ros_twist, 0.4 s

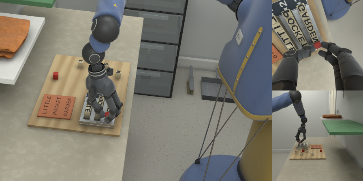R 706 123 68, -19 6 -98, -72 67 18, 12, tips 0 -18 176, 15 19 178, -15 13 176. Base. Camera 955 1358 1148, -22 -76 -61, -97 21 9

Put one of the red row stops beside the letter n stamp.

twist: {linear: {x: 0.001, y: 0.002, z: -0.010}, angular: {x: -0.03, y: -0.14, z: 0.00}}
gripper: {position: 0.000}
thumb: {thumb_x: 0.000, thumb_y: 0.000, thumb_z: 0.000}
index: {index_x: 0.000, index_y: 0.000, index_z: 0.000}
middle: {middle_x: 0.000, middle_y: 0.000, middle_z: 0.000}
cmd_vel: {linear: {x: 0.000, y: 0.000}, angular: {z: 0.000}}
